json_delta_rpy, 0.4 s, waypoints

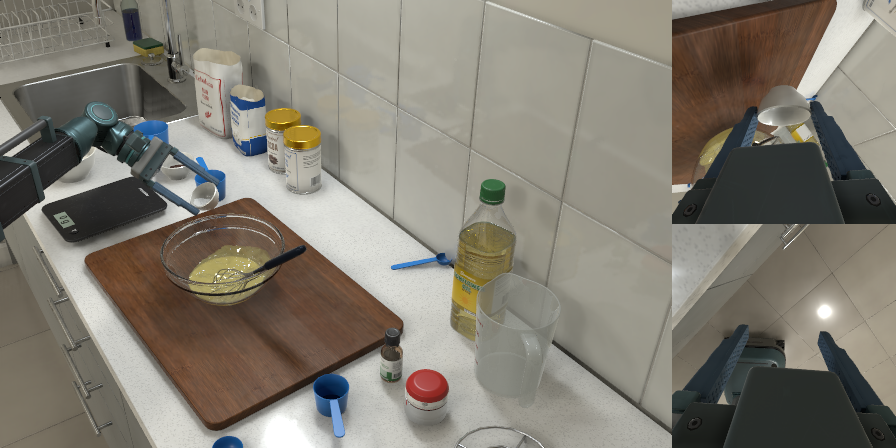R 732 -198 900, -1 0 -100, -3 -100 0, 80. L 319 748 1004, 83 0 -56, 35 78 52, 59. Camera 835 -404 1748, -18 82 -55, 98 21 -1

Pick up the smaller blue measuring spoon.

{"right": {"position": {"x": 0.1, "y": 0.0, "z": -0.1}}, "left": {"position": {"x": 0.5, "y": -0.3, "z": -18.6}, "rotation": {"roll": -20.7, "pitch": 8.4, "yaw": 15.0}, "grip": 0.69}}
